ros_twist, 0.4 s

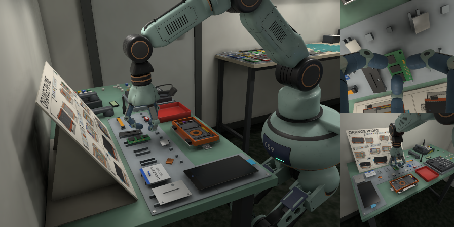R 544 -33 46, -5 -1 -100, 76 65 -4, 27, tips 0 -22 132, 18 11 132, -19 11 132. Base. Camera 739 673 394, -33 -86 -38, -92 38 -4

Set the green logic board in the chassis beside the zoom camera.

twist: {linear: {x: 0.110, y: -0.033, z: -0.026}, angular: {x: 0.02, y: -0.08, z: 0.65}}
gripper: {position: 0.029}
thumb: {thumb_x: 0.000, thumb_y: 0.000, thumb_z: 0.000}
index: {index_x: 0.000, index_y: 0.000, index_z: 0.000}
middle: {middle_x: 0.000, middle_y: 0.000, middle_z: 0.000}
cmd_vel: {linear: {x: 0.000, y: 0.000}, angular: {z: 0.000}}
